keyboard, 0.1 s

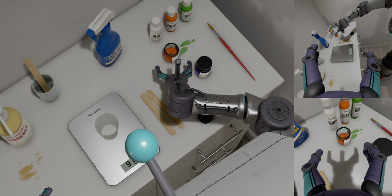R 44 1131 513, -7 59 80, 100 0 9, 74, tips 0 -43 96, 8 42 97, -8 42 97. L -185 892 103, 58 39 71, 57 43 -70, 83, tips 0 50 96, 8 -49 97, -8 -49 97. Camera 1211, -2 94 35, 100 2 0

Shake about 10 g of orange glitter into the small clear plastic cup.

R> a1 f6 w9 x10 thumb 0 3 0 index 0 -2 1 middle 0 -2 1
